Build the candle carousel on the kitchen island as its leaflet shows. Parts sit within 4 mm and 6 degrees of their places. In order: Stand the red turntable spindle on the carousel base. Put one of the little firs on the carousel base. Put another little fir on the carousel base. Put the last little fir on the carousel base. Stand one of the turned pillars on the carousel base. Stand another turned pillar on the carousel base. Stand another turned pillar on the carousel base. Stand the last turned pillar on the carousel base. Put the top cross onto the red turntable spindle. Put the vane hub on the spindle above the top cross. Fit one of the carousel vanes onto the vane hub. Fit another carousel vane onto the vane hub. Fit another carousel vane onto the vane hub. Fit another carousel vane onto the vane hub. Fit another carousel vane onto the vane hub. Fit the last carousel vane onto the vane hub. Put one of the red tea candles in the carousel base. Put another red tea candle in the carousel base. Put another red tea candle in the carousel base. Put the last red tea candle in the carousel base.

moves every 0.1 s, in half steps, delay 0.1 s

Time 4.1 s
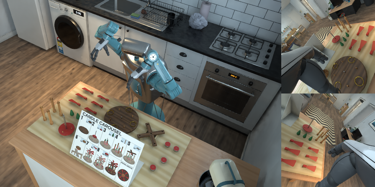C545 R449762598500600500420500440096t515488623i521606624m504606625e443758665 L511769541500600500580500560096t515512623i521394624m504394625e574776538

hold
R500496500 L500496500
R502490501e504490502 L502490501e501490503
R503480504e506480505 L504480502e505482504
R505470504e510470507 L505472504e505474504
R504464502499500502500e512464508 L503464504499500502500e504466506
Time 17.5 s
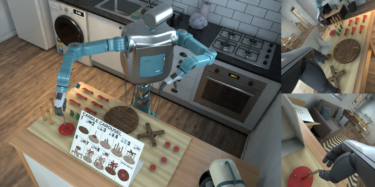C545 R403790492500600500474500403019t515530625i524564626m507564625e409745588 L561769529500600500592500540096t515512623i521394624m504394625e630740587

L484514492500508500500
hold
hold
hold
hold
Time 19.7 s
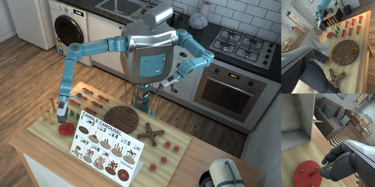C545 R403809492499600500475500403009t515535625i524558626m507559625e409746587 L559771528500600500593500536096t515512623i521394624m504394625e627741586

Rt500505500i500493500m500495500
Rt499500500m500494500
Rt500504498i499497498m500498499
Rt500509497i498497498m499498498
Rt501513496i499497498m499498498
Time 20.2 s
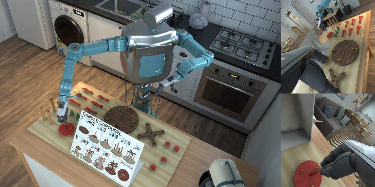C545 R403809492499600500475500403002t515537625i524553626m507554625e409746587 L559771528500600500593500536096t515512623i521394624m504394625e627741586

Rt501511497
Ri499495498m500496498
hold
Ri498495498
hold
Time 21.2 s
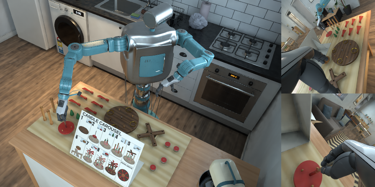C545 R405801492499600500475499403000t515540624i524553625m506554625e408746588 L559771528500600500593500536096t515512623i521394624m504394625e627741586

R559446515
R586454523501500498500
R601464530
R606470533
R610478535
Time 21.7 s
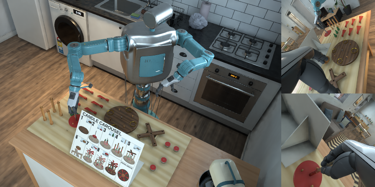C545 R428790499500600500475499403000t515540624i524553625m506554625e407747591 L559771528500600500593500536096t515512623i521394624m504394625e627741585

R612482535
R612486535
R611488537
R611492537
R611494537
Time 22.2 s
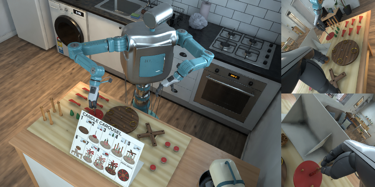C545 R455787508500600499475499403000t515540624i524553625m506554625e410744585 L559771528500600500593500536096t515512623i521394624m504394625e627741585

R609498536e529468443 Le502500501
R609502536501502498500e536460438
R606506533e549458430
R600518532
R581526525
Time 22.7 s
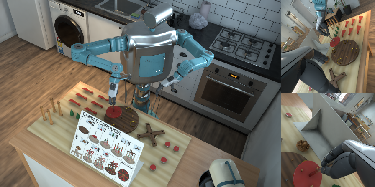C545 R483789517500600499474500403000t515540624i524553625m506554625e421735568 L559771528500600500593500536096t515512623i521394624m504394625e627741585

R560534518
R533536509
R513534504
R504520502
hold
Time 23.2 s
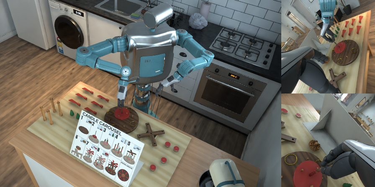C545 R491797520500600500474500403000t515540624i524553625m506554625e427735561 L559771528500600500593500536096t515512623i521394624m504394625e627741585

R500500500
hold
hold
R498502499500498500500
R498506499500494500500
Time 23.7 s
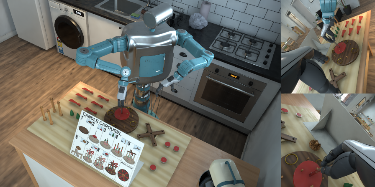C545 R491797520501600500474500403000t515540624i524553625m506554625e427735561 L559771528500600500593500536096t515512623i521394624m504394625e627741585

R497510501500490500500
R496510500500490500500
R496510500500494500500
R498512499
R502512501
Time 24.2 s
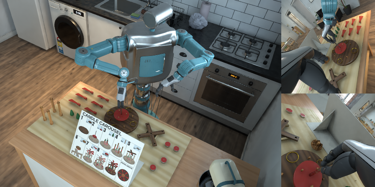C545 R490800520500600500480500402000t515540624i524553625m506554625e425737563 L559771528500600500593500536096t515512623i521394624m504394625e627741585

R504510502
R503508504
R502508505
R504508506
R502510505
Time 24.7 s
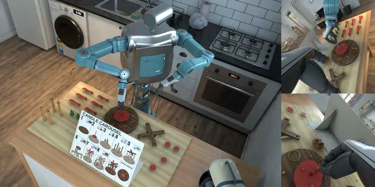C545 R491803521500600500480500402000t515540624i524553625m506554625e426737562 L559771528500600500593500536096t515512623i521394624m504394625e627741585

R501510503
R500510500
R500506500
hold
hold
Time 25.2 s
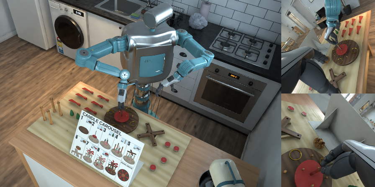C545 R491804521500600500480500402000t515540624i524553626m506554625e426738561 L559771528500600500593500536096t515512623i521394624m504394625e627741585

hold
Rt501507498i499496499m500497499
Rt500500499i500502500m500502500
Rt500492500i501509500m500508500
Rt500489500i500511500m500511500
Rt500488500i499510499m500510500
Rt500494500i499506500m500505500
hold
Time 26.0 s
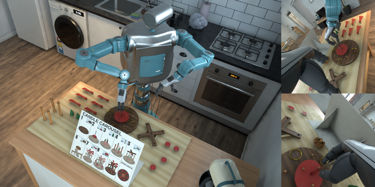C545 R491805521500600500480500402023t515528624i524566625m506566625e426738561 L559771528500600500593500536096t515512623i521394624m504394625e627741585

hold
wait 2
R500482500
R500460500
R500442500e496476509
R498434499e495470511
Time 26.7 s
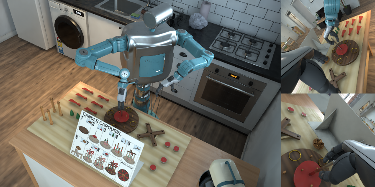C545 R491799521501600500480500402023t515528624i524566625m506566625e425736563 L559771528500600500593500536096t515512623i521394624m504394625e627741586

R490432498e488480516
R475442497501500503500e480494524
R440468496502498505500e461514545
R410496495501498507500e443534568
R391518497501498507500
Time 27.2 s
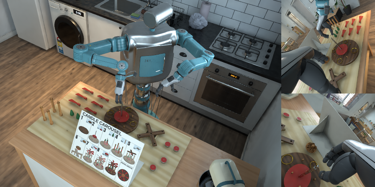C545 R482786520498600500481500402023t515528624i524566625m506566625e417736573 L559771528500600500593500536096t515512623i521394624m504394625e627741586

R386532501503498508500
R386540506502498510500
R388544507502498510500
R390548507500498509500
R390548507500498509500e482540584
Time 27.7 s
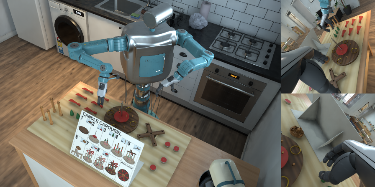C545 R450797521490600502483500401023t515528624i524566625m506566625e406749596 L559771528500600500593500536096t515512623i521394624m504394625e627741586

R392548508502498510500e488536576
R392550508502498510500e495530566
R392550508500498509500e498520559
R392548508500498509500e499514553
R400546510500498509500e502512538
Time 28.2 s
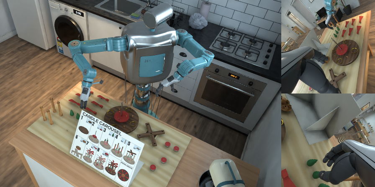C545 R424808523483599503485500401023t515528624i524566625m506566625e404756614 L559771528500600500593500536096t515512623i521394624m504394625e627741586

R412540509501498507500e501508529
R435530507501498507500
R457520506
R479510501e498490504
hold
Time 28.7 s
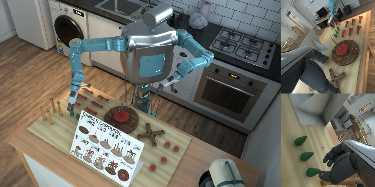C545 R405817525478597504487501401023t515528624i524566625m506566625e404757618 L559771528500600500593500536096t515512623i521394624m504394625e627741586

hold
hold
hold
R499514502t500494500i500506500m500506500
R499532502
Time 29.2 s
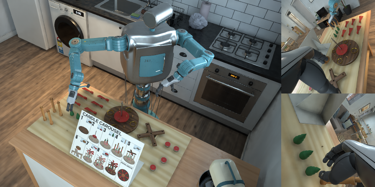C545 R405818525478597503487500401025t515527624i524567625m506567625e404756618 L559771528500600500593500536096t515512623i521394624m504394625e627741586

R499546502e498488486
R501550503
R502548501
R501540498
R500530500
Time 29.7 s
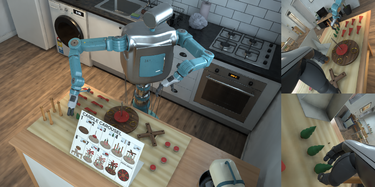C545 R405830525478597503486500401035t515522624i524572625m506572625e404755614 L559771528500600500593500536096t515512623i521394624m504394625e627741586

R500524500
R500514500
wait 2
Rt500502500i500497500m500498500
Rt500504500i500495500m500496500
Ri500495500m500496500
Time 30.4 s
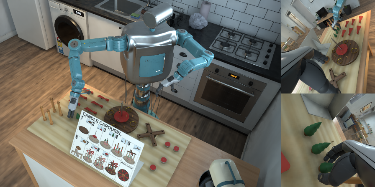C545 R405833525478597503486500401033t515523624i524570625m506571625e404755612 L559771528500600500593500536096t515512623i521394624m504394625e627741586

Rt500504500i500495500m500496500
Rt500503500i500495500m500496500
Rt500503500i500495500m500496500
Rt500498500i500499500m500495500
Rt500501500i500498499m501500500
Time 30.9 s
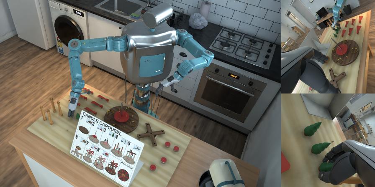C545 R405833525478597503486500401024t515526624i524564626m506565625e404755612 L559771528500600500593500536096t515512623i521394624m504394625e627741586

Rt500505499i499497499m500499499
Rt501509498i499495499m500498499
hold
Rm500497499
R500490500t501508499i499495499
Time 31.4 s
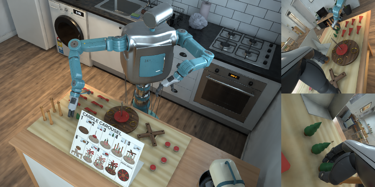C545 R405833525478597503486500401022t515527624i524564626m506565625e404755612 L559771528500600500593500536096t515512623i521394624m504394625e627741586

R500470500
R503448495500498500500i499494498
R508432484500494500500t501508498m500496499
R523424466500488500500
R544420450500484500500t501509498
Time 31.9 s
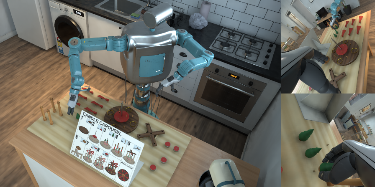C545 R406821523478597502489500401022t515527624i524563625m506564625e404752613 L559771528500600500593500536096t515512623i521394624m504394625e627741586

R568426441500480500500e503492453
R586442441500478500500
R600458444500478500500
R608472450500480500500
R614480457500480500500
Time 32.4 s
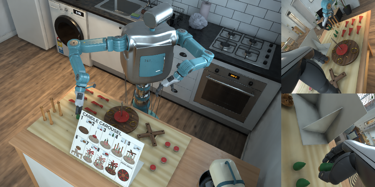C545 R427806508478597498508500400022t515527624i524563625m506564625e406748597 L559771528500600500593500536096t515512623i521394624m504394625e627741586

R617486463500480500500
R619490468498478499500
R619496473498478499500
R621500478500478500500
R623502483500480500500
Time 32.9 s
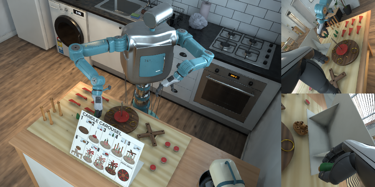C545 R458803499478597494527500404022t515527624i524563625m506564625e414743576 L559771528500600500593500536096t515512623i521394624m504394625e627741586

R622504490500480500500e550482427
R623506499498478499500
R621508511498478499500
R617514529501478498500
R596520555501478498500
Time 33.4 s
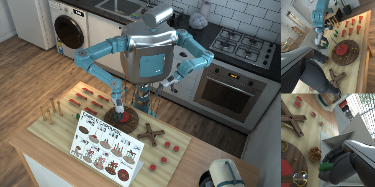C545 R491805499479597489545500411022t515527624i524563625m506564625e428741559 L559771528500600500593500536096t515512623i521394624m504394625e627741586

R564524579500478500500
R529530589500480500500e489508508
R496534578501484498500
R483538554501490498500
R487540527
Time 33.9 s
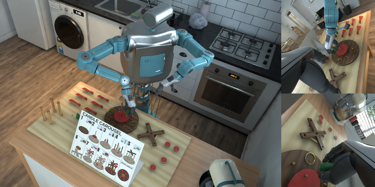C545 R500813519482597486560499420022t515527624i524563625m506564625e426744561 L559771528500600500593500536096t515512623i521394624m504394625e627741586

R496530509
R499514502i500496499
R500504500
hold
hold
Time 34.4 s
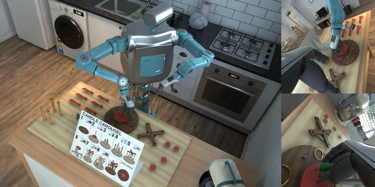C545 R500817520482597486560500420022t515527624i524563625m506564625e426745561 L559771528500600500593500536096t515512623i521394624m504394625e627741586

hold
R502504501501500498500
R502508501504500497500
R500512500
R500512500
R500510500
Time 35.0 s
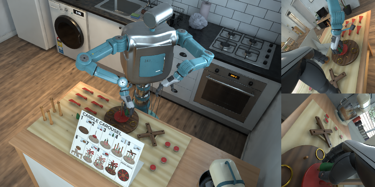C545 R500819521483598488560500420022t515527624i524563625m506564625e426746561 L559771528500600500593500536096t515512623i521394624m504394625e627741586

R499508502
R500508500
R500510500
R500508500
hold
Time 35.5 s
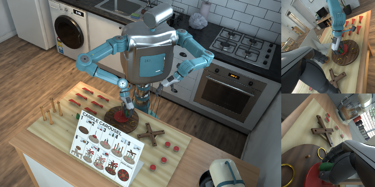C545 R500821521483598488560500420022t515527624i524563625m506564625e427747561 L559771528500600500593500536096t515512623i521394624m504394625e627741586

hold
Rt501507499i499497500m500497499
Rt500502500i500499500m500499500
Rt500499500i500501500m500501500
Rt500498500m500501500
Rt500498500i500502500m500502500
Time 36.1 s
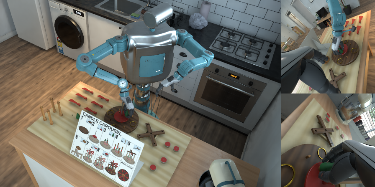C545 R500821521483598488560500420024t515526625i525564626m506565626e427747561 L559771528500600500593500536096t515512623i521394624m504394625e627741586

Rt500498500i500503500m500503500
Rt500496500i500506500m500505500
Rt500497500
Rt500499500
Ri499501500
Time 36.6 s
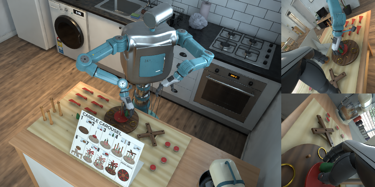C545 R500822521483598488560500420033t515522625i525570626m507570626e427747561 L559771528500600500593500536096t515512623i521394624m504394625e627741586

hold
hold
R500480500t500499500i500501500m500501500
R500456500
R500438500
R502430501
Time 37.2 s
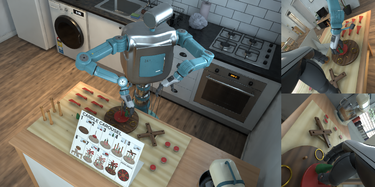C545 R500814521483598488560500420035t515522625i524572626m507572626e425745562 L559771528500600500593500536096t515512623i521394624m504394625e627741586

R505422503501504498500
R507414503501510498500e499466502
R502398505502516496500e499460502
R488388506504522495500
R451406501504524495500
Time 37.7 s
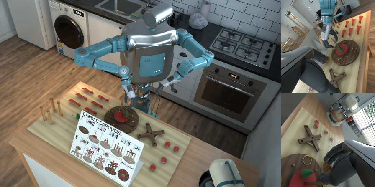C545 R500789522485598491551500414035t515522625i524572626m507572626e423736565 L559771528500600500593500536096t515512623i521394624m504394625e627741586

R411434495503526495500
R386472492503526493500
R378502491503526493500
R378526491503524495500
R380540492502524496500e466546590
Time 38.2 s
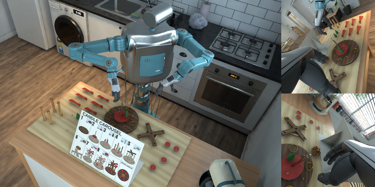C545 R469784520490599497528500404035t515522625i524572626m507572626e409743586 L559771528500600500593500536096t515512623i521394624m504394625e627741586

R381550494502524496500e473546585
R385556496503524495500e480538579
R389560496501526494500e485526573
R391566497501526494500e492526563
R393570498500524496500
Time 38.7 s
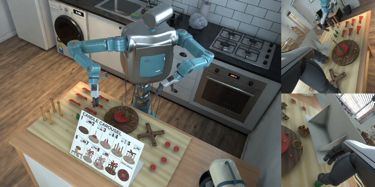C545 R442798519495600500508500400035t515522625i524572626m507572626e404752606 L559771528500600500593500536096t515512623i521394624m504394625e627741586

R395570497498524495500
R402570497500522496500
R414560494500520496500
R437546497499516497500e500508509
R459532498499512497500e501510503
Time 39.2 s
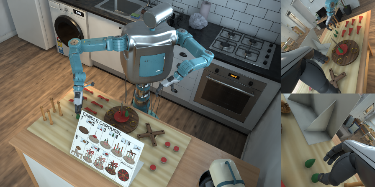C545 R419815518500600500489500401035t515522625i524572626m507572626e404754612 L559771528500600500593500536096t515512623i521394624m504394625e627741586

R479516499
hold
hold
hold
R502514501499500502500
R503532504
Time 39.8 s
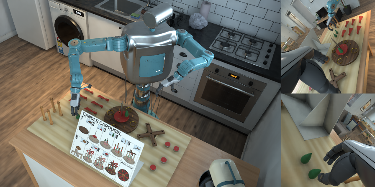C545 R417818518500600500487500401035t515522625i524572626m507572626e404755612 L559771528500600500593500536096t515512623i521394624m504394625e627741586

R503546504
R500550500e500486478
R500546500e499478473
R500540500e500482476
R500532500e501490479
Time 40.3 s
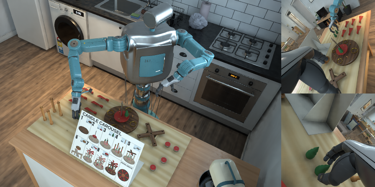C545 R417828518500600500487500401035t515522625i524572626m507572626e404751607 L559771528500600500593500536096t515512623i521394624m504394625e627741586

R500524500e501494483
R500514500
hold
hold
hold
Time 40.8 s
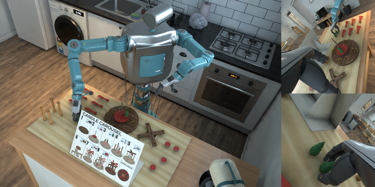C545 R417833518500600500487500401035t515522625i524572626m507572626e404750605 L559771528500600500593500536096t515512623i521394624m504394625e627741586

Rt500506500i500493500m500494500
hold
Rt500506500i500493500m500494500
Rt500505500i500493500m500494500
Rt500500499i500493500m500494500
Rt500504499i500497499m500498499
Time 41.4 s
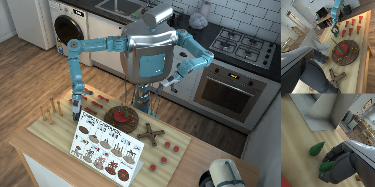C545 R417833518500600500487500401023t515526625i524564626m507565626e404750605 L559771528500600500593500536096t515512623i521394624m504394625e627741586

Rt501509498i499497498m500498498
Rt501513497i499497498m500498498
Rm500497498
Ri499494498m499495498
Rt501510498
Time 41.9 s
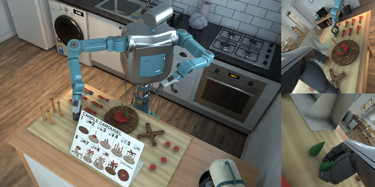C545 R417833518500600500487500401022t515528624i524564626m507565625e404750605 L559771528500600500593500536096t515512623i521394624m504394625e627741586

hold
hold
R502480501
R504458502500502500500
R512440508500508500500
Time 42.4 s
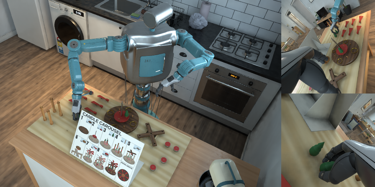C545 R417830518500600500487499401021t515527625i524563625m506564625e404750607 L559771528500600500593500536096t515512623i521394624m504394625e627741586

R524430514502514501500
R553426519502524501500e499506521
R581430521500532500500e501508498
R602446513500536500500e504502460
R613462505500536500500
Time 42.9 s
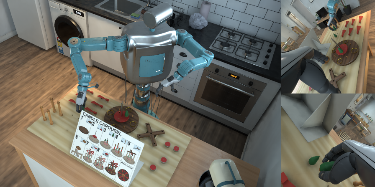C545 R430812523500600500467499406021t515528625i524563625m506564625e404751608 L559771528500600500593500536096t515512623i521394624m504394625e627741586

R621476498500536500500
R623486499502536501500
R624494504503536499500
R623500507500536500500
R620508513500534500500
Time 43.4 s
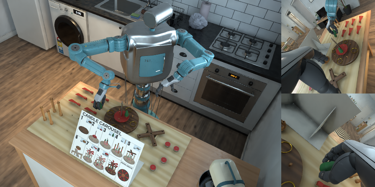C545 R465808524499600500436500423021t515528625i524563625m506564625e416743573 L559771528500600500593500536096t515512623i521394624m504394625e627741586

R614514517500534500500
R594522516501530498500e605498406
R572530512501522498500e582504435
R540536508500512500500
R518534504
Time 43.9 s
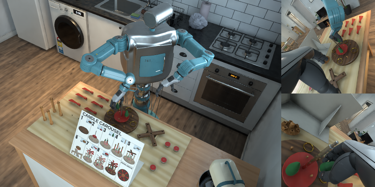C545 R486813527500600500421500439021t515527625i524563625m506564625e439743551 L559771528500600500593500536096t515512623i521394624m504394625e627741585

R504520500
R500508500501500498500
hold
hold
Rm501497499
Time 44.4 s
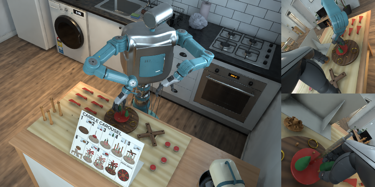C545 R487817527500600500420500440021t515527625i524563625m506564625e440744550 L559771528500600500593500536096t515512623i521394624m504394625e627741585

R500502500
R500506500
R498510499501500498500
R497512501
R499510502
